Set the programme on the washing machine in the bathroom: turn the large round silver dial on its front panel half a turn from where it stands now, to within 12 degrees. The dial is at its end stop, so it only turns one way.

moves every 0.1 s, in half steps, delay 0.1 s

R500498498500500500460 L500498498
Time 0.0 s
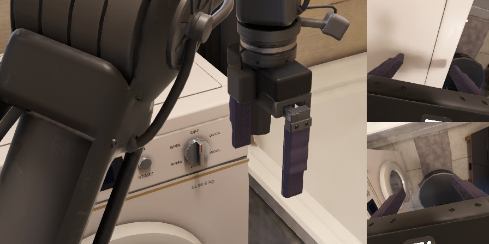C531 R524613410500600500541500409110e492528333 L468629493500600500541500409110e420525433

R496504504506492502460
R493512516518482507460
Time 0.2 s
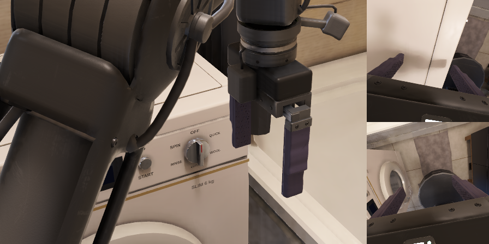C531 R524613410500600500542500409110e492528333 L468629493500600500541500409110e420525433

R493516522525476509500
R494518528527474508460
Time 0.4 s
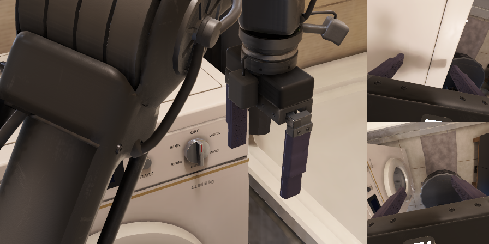C531 R524615413497600508549509413102e493527332 L468629493500600500541500409110e420525433

R492522533529472508460 L498498498
R490524535528472506460
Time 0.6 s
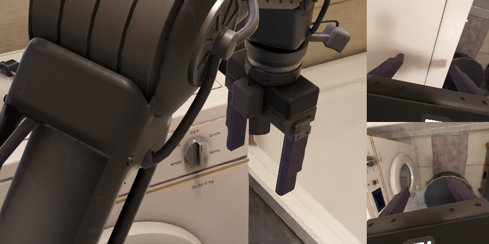C531 R523617416492598517557519420084e495528330 L468629493500600500541500409110e420525433

R490524535528474504460
R490526537530476502467
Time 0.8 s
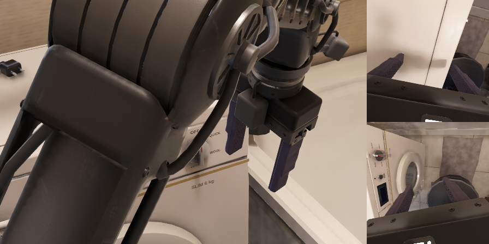C531 R522620420488596526565528429066e498529328 L468629493500600500541500409110e420525433

R490528539530476502500
R488528541530476502500
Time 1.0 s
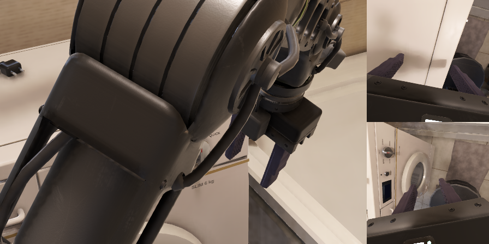C531 R521623425484592536571536439048e501530327 L468629493500600500541500409110e420525433

R488530543532476500500
R488532543532478498500
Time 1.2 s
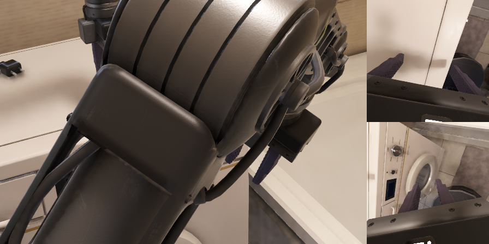C531 R520627430480588544576542451038e505532327 L468629493500600500541500409110e420525433

R489532545532478498500
R489532545534478496500
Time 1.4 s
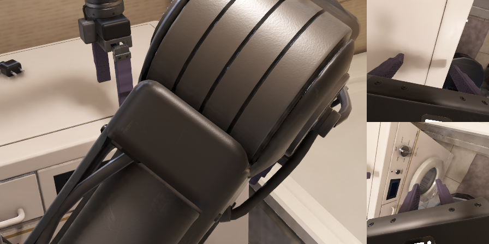C531 R519631435476582552580547462038e510536327 L468629493500600500541500409110e420525433

R491532545534480496500
R489530545534480496500
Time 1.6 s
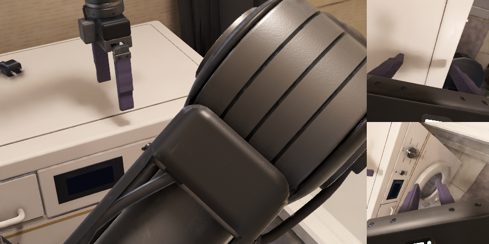C531 R518634440473576560584549475038e516541327 L468629493500600500541500409110e420525433

R489530547536482494500
R491530545536482492500
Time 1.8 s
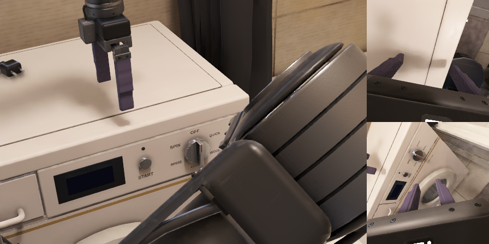C531 R516638445469568566586550488038e522549327 L468629493500600500541500409110e420525433

R490530543536484492500
R488530543536486492500
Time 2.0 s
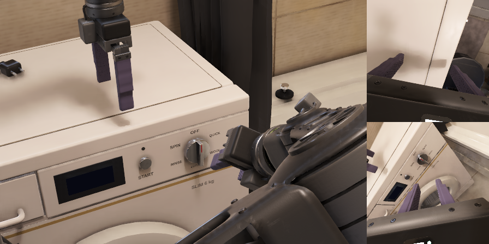C531 R515642450467560572588548500038e528558326 L468629493500600500541500409110e420525433

R490528543535486490500
R490528541537486490500
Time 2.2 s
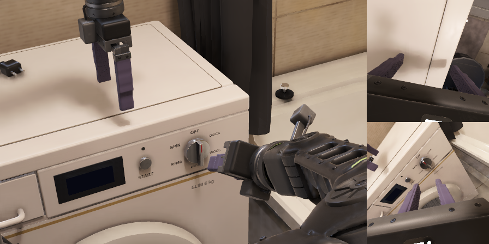C531 R514645455465552578589544511038e534570326 L468629493500600500541500409110e420525433

R490526539537488490500
R492524537537490490500
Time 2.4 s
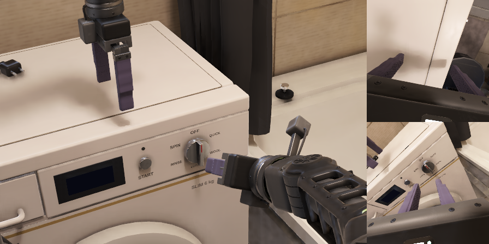C531 R513648460462542582590538522038e537583326 L468629493500600500541500409110e420525433

R492522535537492488500
R490522533537494488500
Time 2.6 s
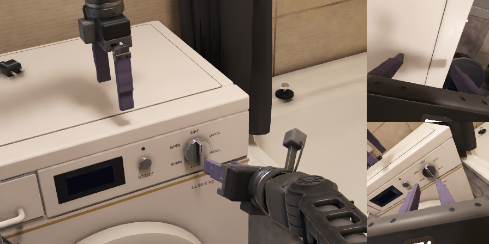C531 R513651464461532586590530530038e538598325 L468629493500600500541500409110e420525433

R492520529537494488500
R494518526537496488500
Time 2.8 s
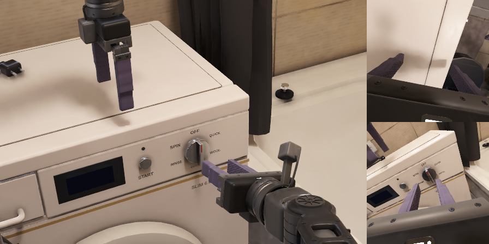C531 R512653468459522589591521536038e535612326 L468629493500600500541500409110e420525433

R493514524535498488500
R493512520535498488500e449578523
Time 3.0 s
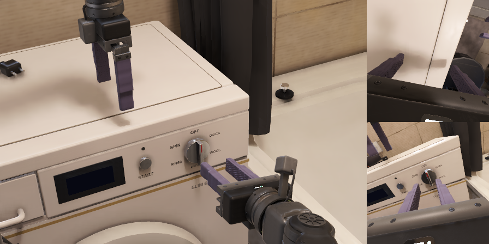C531 R511655471459512590591512540038e531624327 L468629493500600500541500409110e420525433

R497508512527500490500e463550520
hold
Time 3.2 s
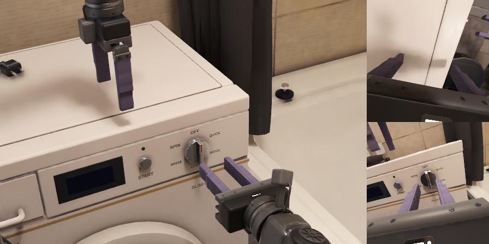C531 R511657473458502591591502542038e525633330 L468629493500600500541500409110e420525433

hold
hold
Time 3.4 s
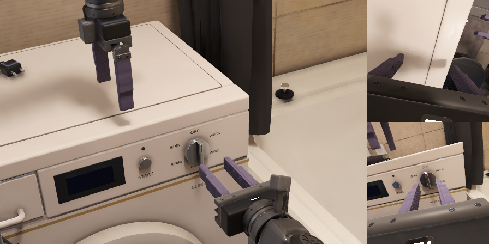C531 R511657474459500591591500541038e523635331 L468629493500600500541500409110e420526433

hold
hold
R498496496
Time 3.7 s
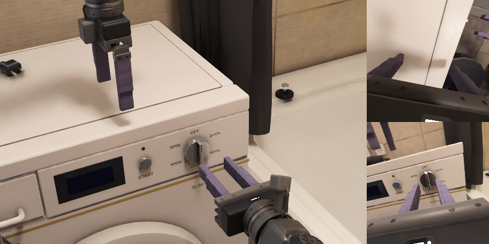C531 R511657474459500591591500541038e523635331 L468629493500600500541500409110e420526433

hold
hold
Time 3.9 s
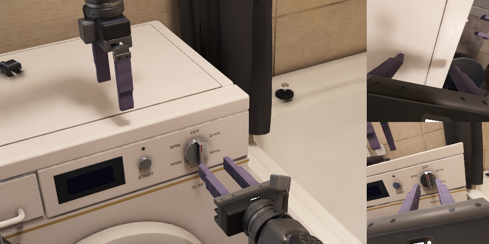C531 R511657473459500591591501541038e524635331 L468629493500600500541500409110e420526433

hold
R489502521e492494527
R478506543e483488551
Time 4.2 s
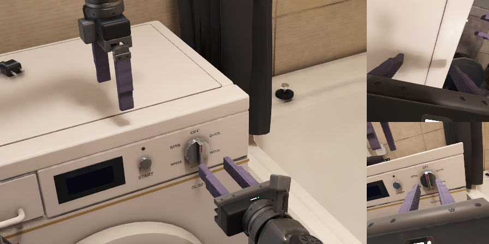C531 R511657473459500591591501541038e524635331 L468629493500600500541500409110e420526433

R473506550502502498500e479488557
R477502545502502498462e479486551
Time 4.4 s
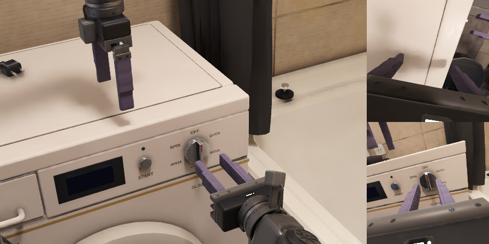C531 R508657478459500591591501541038e522634336 L468629493500600500541500409110e420525433

R482500535500502500500e484488543
R487498525e488490529
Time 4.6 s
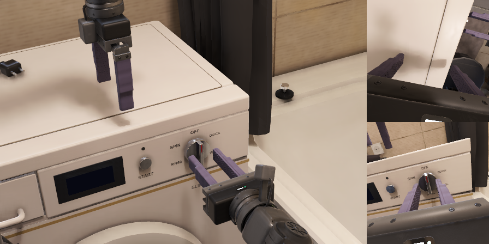C531 R506658484459500591591500541038e519632342 L468629493500600500541500409110e420525433

R495498512
hold
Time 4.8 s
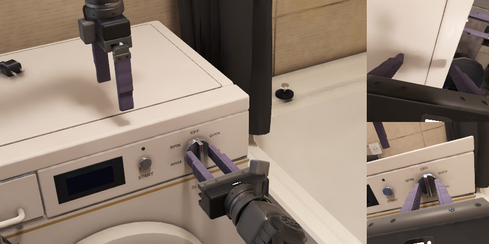C531 R504658487460500591591500540029e518631346 L468629493500600500541500409110e420525433

hold
hold
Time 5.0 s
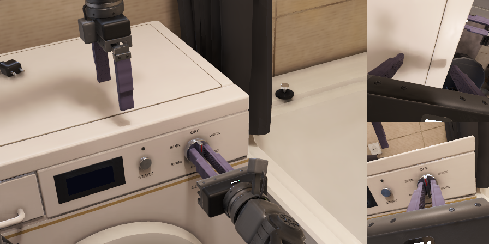C531 R504658487459500591591500541011e518631346 L468629493500600500541500409110e420525433

hold
hold
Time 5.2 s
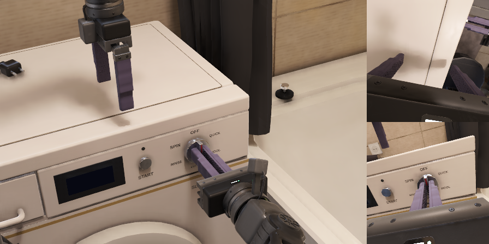C531 R504658487459500591591500541008e518631346 L468629493500600500541500409110e420525433

R498498498493500518500e504488502
R498498498482500539500
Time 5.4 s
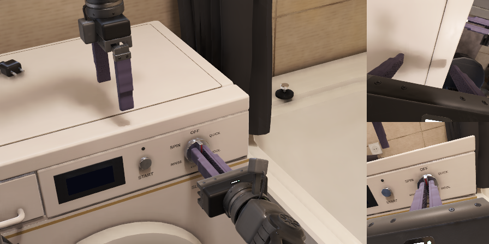C531 R504658487459500591591500541008e518631346 L468629493500600500541500409110e420525433

R498498498473500560500e508476508
R500498498464500578500
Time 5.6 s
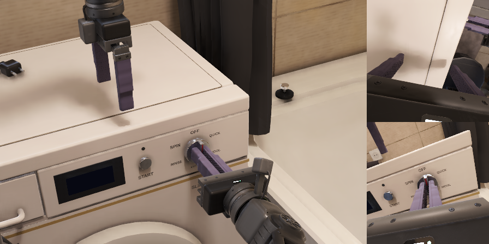C531 R504658487459500591590516540008e519629347 L468629493500600500541500409110e420525433

R498498498459500591500
R498498498455500597500
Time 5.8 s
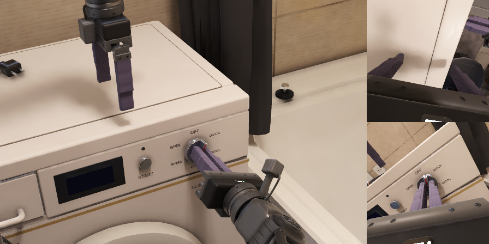C531 R504658487459499591581547536008e520626348 L468629493500600500541500409110e420525433

R498498498455500597500
R498498498456500599500
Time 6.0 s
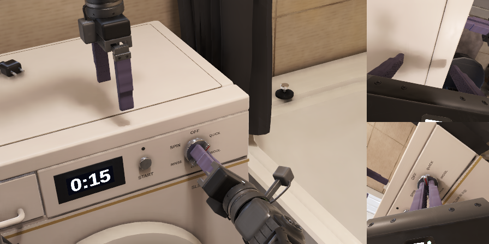C531 R504658487460500591557578526008e520624349 L468629493500600500541500409110e420525433

R498498498456500599500
R498498498456500599500
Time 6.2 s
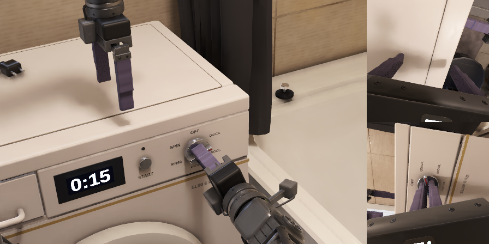C531 R504658487460500592523597511008e521622349 L468629493500600500541500409110e420525433

R498498498456500599500
R498498498458500599500
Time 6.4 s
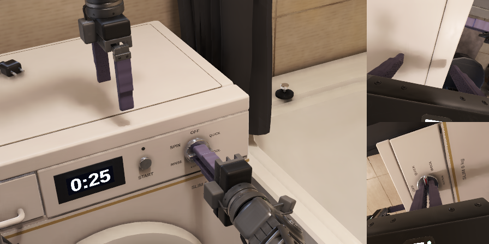C531 R504658487460500592485599494008e521620350 L468629493500600500541500409110e420525433

R498496498458500599500
R498496498458500599500
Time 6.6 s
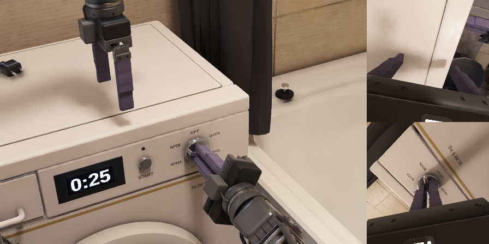C531 R504658487460500592450584478008e521618351 L468629493500600500541500409110e420525433

R498496498461500594500
R498496498465500584500
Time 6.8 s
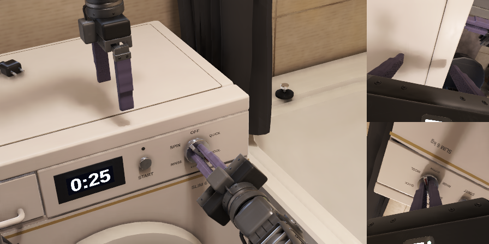C531 R504658487460501592424555466008e521616352 L468629493500600500541500409110e420525433

R498496498474500566500
R498496498482500543500
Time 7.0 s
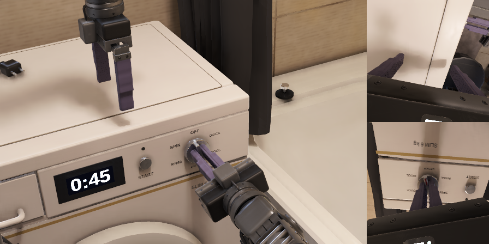C531 R504658487459501591411522460008e521614353 L468629493500600500541500409110e420525433

R500496498493502522500
hold
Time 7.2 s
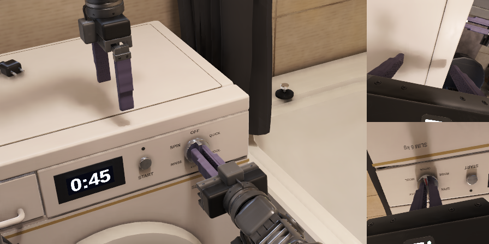C531 R504658487459501591409503459008e521614354 L468629493500600500541500409110e420525433

hold
hold
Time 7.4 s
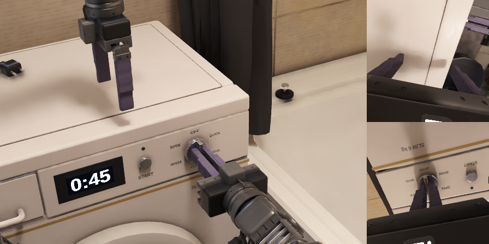C531 R504658487459501591409500459008e521614354 L468629493500600500541500409110e420525433

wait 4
R500494498502502502510
hold
hold
hold
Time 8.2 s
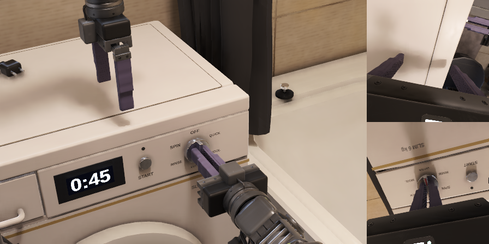C531 R504658487459501591409500459008e521614354 L468629493500600500541500409110e420525433

hold
hold
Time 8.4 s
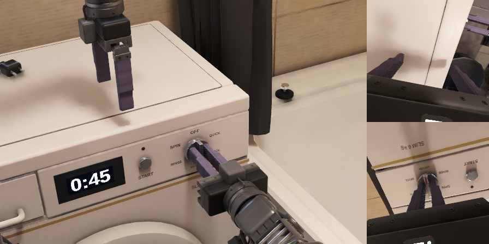C531 R504658487460500591409500460018e521614353 L468629493500600500541500409110e420525433

R503500490500500500515
R510500473
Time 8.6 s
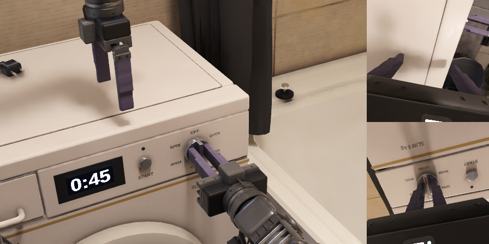C531 R504658487460500592408500460018e521614353 L468629493500600500541500409110e420525433

R518498457500500500519
R525498442
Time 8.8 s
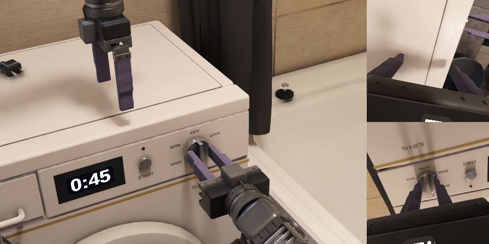C531 R505658485460500592408500460033e523613351 L468629493500600500541500409110e420525433

R526498436
R525498440
